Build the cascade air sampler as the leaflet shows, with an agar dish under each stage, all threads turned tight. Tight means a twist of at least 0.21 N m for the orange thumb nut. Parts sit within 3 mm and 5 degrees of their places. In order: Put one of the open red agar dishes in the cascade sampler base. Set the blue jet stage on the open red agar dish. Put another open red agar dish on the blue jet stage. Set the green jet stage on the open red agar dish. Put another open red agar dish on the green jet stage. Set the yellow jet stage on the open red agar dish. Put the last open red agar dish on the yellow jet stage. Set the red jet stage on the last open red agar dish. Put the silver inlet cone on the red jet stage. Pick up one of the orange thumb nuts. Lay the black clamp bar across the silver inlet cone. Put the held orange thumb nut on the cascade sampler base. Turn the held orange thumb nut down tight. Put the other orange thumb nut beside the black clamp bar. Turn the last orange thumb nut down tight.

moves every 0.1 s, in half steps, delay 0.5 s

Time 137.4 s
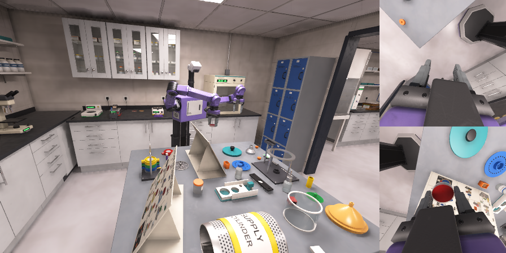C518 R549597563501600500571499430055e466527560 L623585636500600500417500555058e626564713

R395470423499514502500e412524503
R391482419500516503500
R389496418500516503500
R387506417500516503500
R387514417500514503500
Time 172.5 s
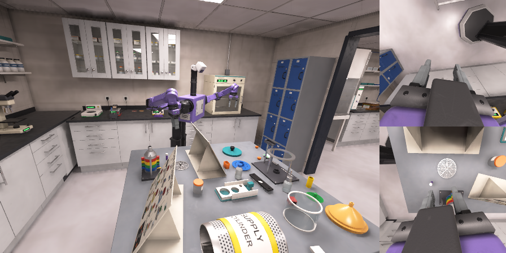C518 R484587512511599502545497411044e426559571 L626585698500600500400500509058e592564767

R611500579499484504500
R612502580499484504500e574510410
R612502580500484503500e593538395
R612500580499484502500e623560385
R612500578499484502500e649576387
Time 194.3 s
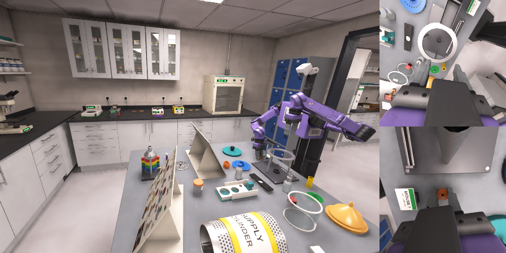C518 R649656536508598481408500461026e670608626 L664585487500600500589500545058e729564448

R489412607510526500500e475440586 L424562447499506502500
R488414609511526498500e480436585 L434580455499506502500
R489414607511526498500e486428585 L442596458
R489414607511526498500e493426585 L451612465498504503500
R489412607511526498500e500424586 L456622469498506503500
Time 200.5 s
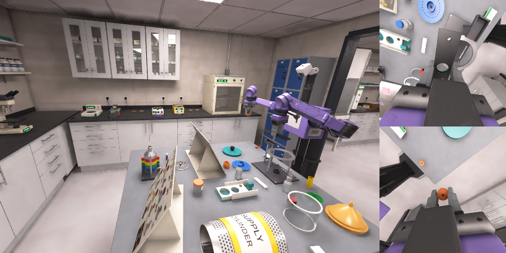C518 R640585609500600500403500524026e672558682 L644586487499600499590501544042e716561453

hold
hold
L502498501 B498500497
B491500487
B482500472
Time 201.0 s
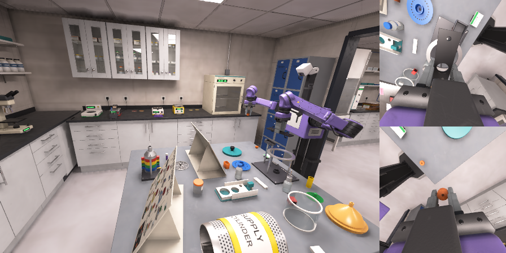C518 R640585609500600500403500524026e672558682 L652585495500600500589500545042e717561452

R506498505 L505496504 B472501456
L508494506 B463502443
L507496508 B456503433
B452503428
R503498500 B449504424
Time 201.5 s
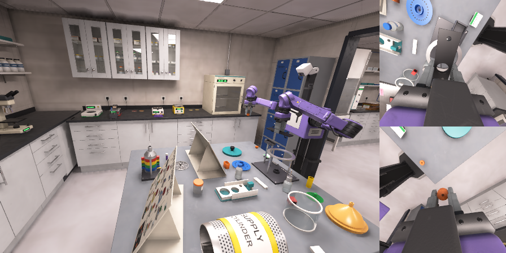C518 R642586611501600501403500526026e679558685 L651586497500600500590500543042e717561454

L500500497 B448504423
R501498498 B449504424
B453503431
B458503438
B465502449
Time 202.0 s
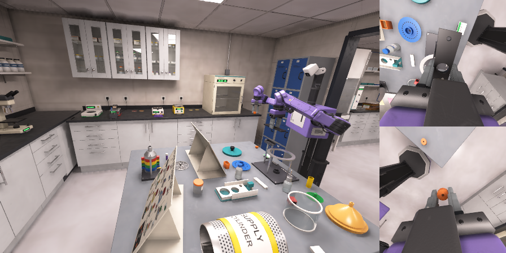C518 R673585637500600500411500546026e727558700 L657585523500600500597500522042e710561467

B473501461
R492502497 L495502496 B483501477
B494500489
R491502498 L495502496 B503500492
B511500485
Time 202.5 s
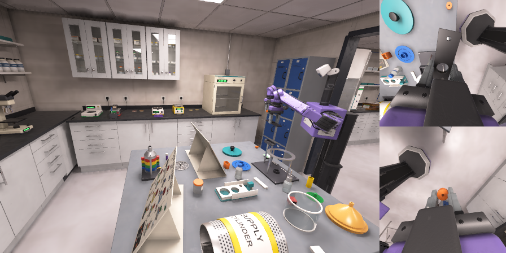C518 R714585655500600500426500567026e779558703 L669585549500600500600500497042e706561481

B519500472
L498500506 B527500460
R501502506 L498500509 B533499449
R500502507 B538498440
R501502506 B544498433
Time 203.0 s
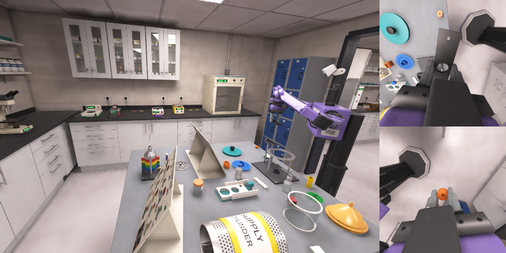C518 R723585658500600501430500572026e788558703 L672585555500600500600500490042e704561485

L499500504 B549497428
B553496421
B555496416
B557496415
B558495414
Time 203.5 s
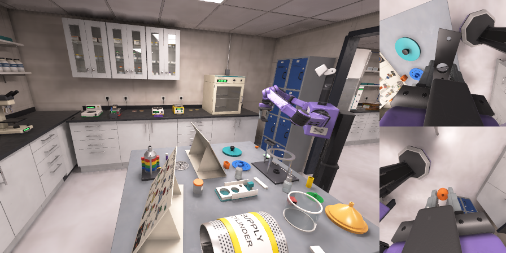C518 R724585678500600500443500582026e797558713 L657585585500600500597500475042e675561514

L504498501 B558495414
B556495417
B553496422
B550496426
B546497433
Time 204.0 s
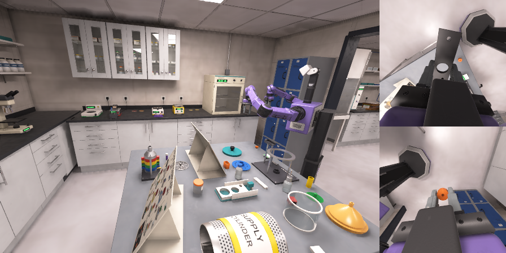C518 R733585713500600500468500595026e814558726 L643586642500600500586500449042e639561570

B541497440
L501498496 B535498450
B529498459
B522499470
B514499481
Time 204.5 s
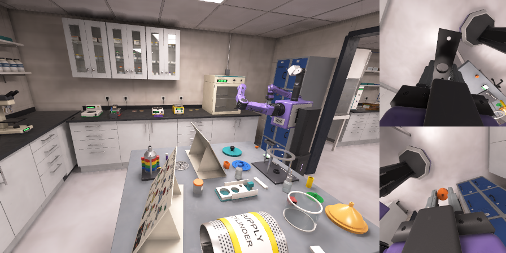C518 R753585743500600500496500600026e833558732 L646586701500600500568500426042e622561631

R496498495 L498496493 B506499492
B503499501
B505499508
B511499516
B516499525
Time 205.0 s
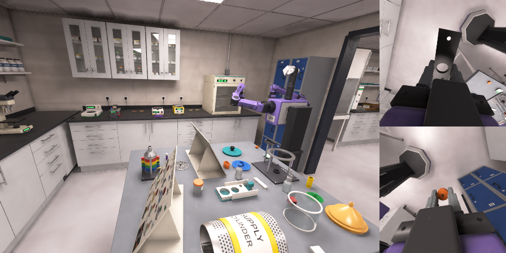C518 R767586757500600500511500599026e842558734 L654586732500600500556500417042e620561662

L498504506 B521500534
R496502505 B525500542
L495500496 B530501549
B534501556
B538502563
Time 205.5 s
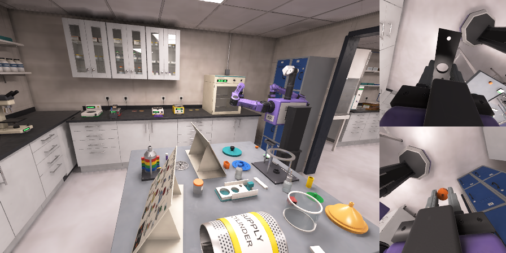C518 R763585760500600501510499600026e838558741 L652585732500600501557501418042e618561662

R498500503 B542502568
B546503574
R496500502 L497502500 B549504578
R496500499 B552504583
R495500496500498500500 L496500495500498500500 B554505585
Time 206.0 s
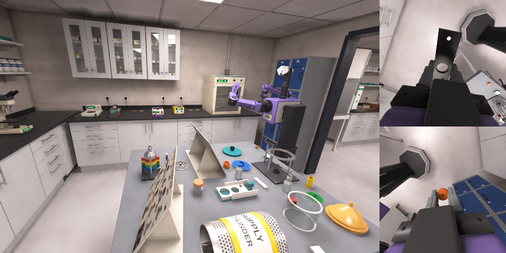C518 R741585774500600500495500600026e816558768 L634585730500600500569500427042e612561654

B556505587
B557505589
L498500499 B559506589
B560506591
B560506590
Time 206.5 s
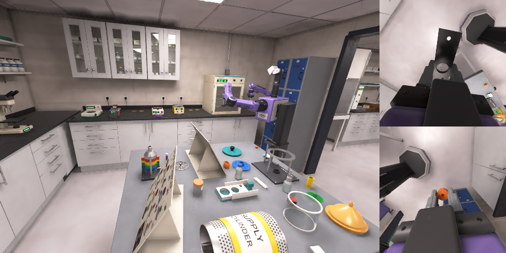C518 R698585790500600500469500595026e770558804 L607585719500600500585500447042e605561639

B559506588
B559506588
B558506585
B557505583
B555505580
